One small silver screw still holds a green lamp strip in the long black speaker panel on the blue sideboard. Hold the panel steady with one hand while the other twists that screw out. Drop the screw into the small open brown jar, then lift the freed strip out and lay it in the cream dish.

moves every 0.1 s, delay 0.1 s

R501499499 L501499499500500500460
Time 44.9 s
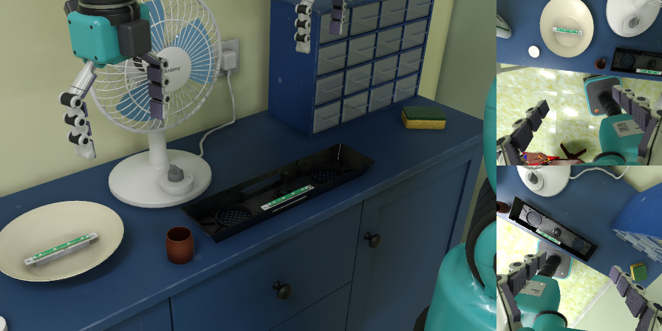C531 R534578492500600500555500583116e612485426 L462579402500600500555500583116e553487355

R502500500500498501500 L505500503500502500460
R504503500500495501500 L512503510501504501460
R509509502500489502500 L524508522501509502500
R513515503500483504500 L537514534502514502460
R517520504500477505500 L547518543503517502460
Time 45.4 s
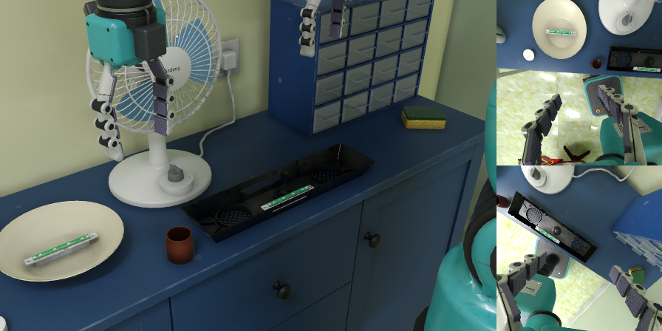C531 R536580492498600500548501588116e612485425 L467581407499600501561500579075e555486354

R520523505500473506500 L553520548503519503460
R521525505500471506500 L555521550503520503460
R522526506500470507500 L555521552504521503476
R522527506500470507500 L555522552504521502500
R522527505500470507500 L556522552504521502500
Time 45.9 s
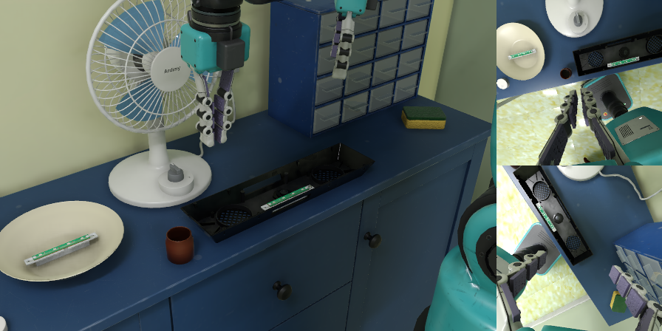C531 R544592495489599496505504600116e613485425 L491591430494600506582501557009e559486355

R522527505500469506500 L556522551504521502500
R521526505501469506500 L556521551504522502500
R520527504501469506500 L555521551504522502500
R519528504500470506500 L555521552504521502500
R515531502500475505500 L551526548503519502500
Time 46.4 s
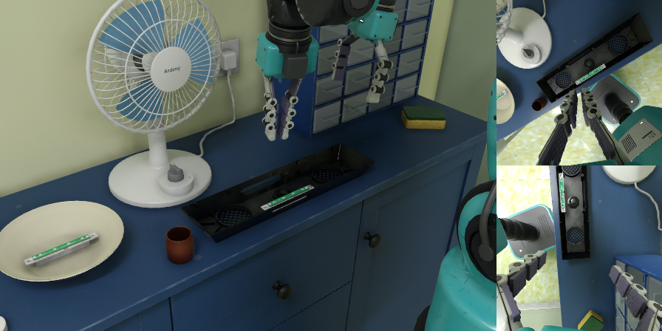C531 R554605498482598489458502591116e610486431 L516602454493599512596504526009e559487364

R510534500500483503500 L545533542503517502500
R504532497500491502500 L532535529502512501500
R500525496 L517532515
R498515496500499500500 L506522505
L501511500
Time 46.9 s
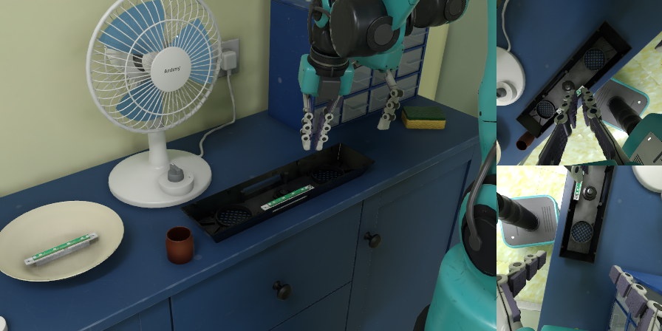C531 R557620498479597485440500580116e604489444 L531617469493598516600506507009e558492380

hold
hold
hold
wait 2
L500498498
R500497498 L500497498
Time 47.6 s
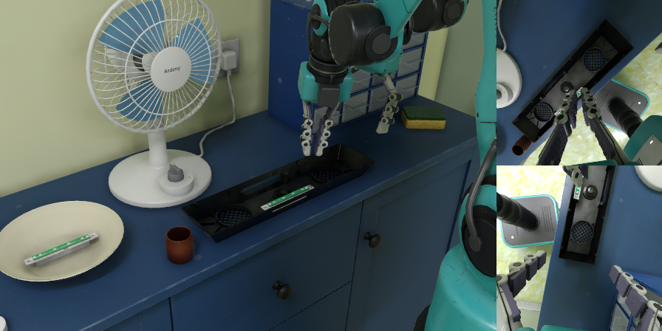C531 R557621498480597485440500580116e603490446 L531619469494598516600505507009e557493383

L500497498
L500497498
hold
hold
hold
R501500498 L500501499
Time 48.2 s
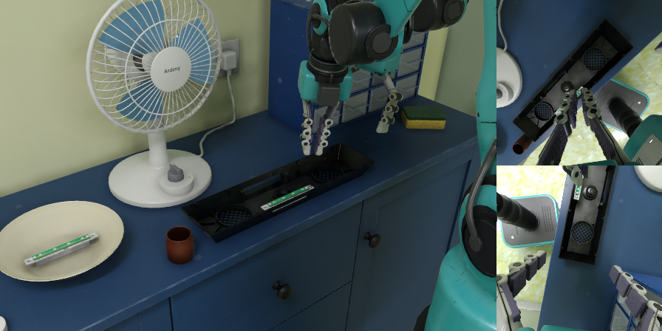C531 R557620498480597485440500580116e603490446 L531618469494598516600505507009e557493382

R501507498e499509501 L500508499e499510501
R500516499e499518501 L500516499e499518501
R500522499e499524501 L500522499e500524501
R500521499e500524500 L500521499e500524500
R500516498e501520498 L500516498e500520499
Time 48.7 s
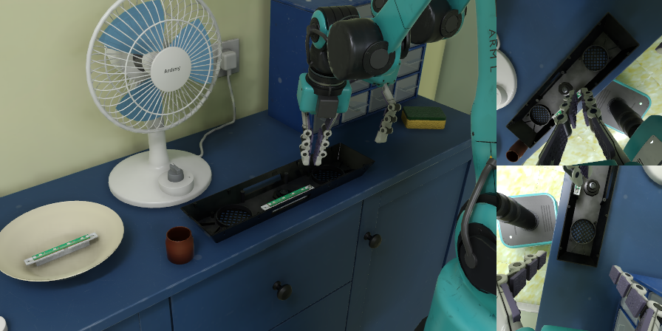C531 R557627498480597485440500580116e603495446 L531625469494598516600505507009e557498383

hold
hold
hold
hold
hold
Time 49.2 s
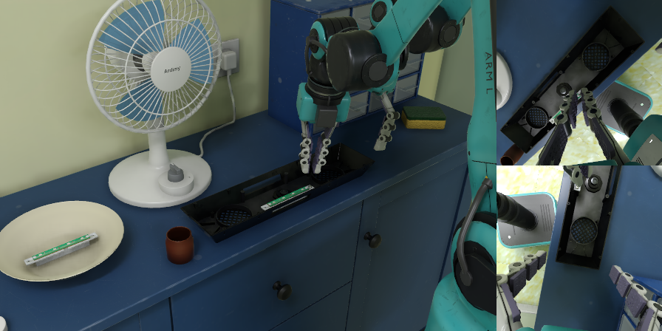C531 R557630498480597485440500580116e603499446 L531628468494598517600505507009e557503382

hold
R499505499
R498512498
R496520497501499499500
R495525496
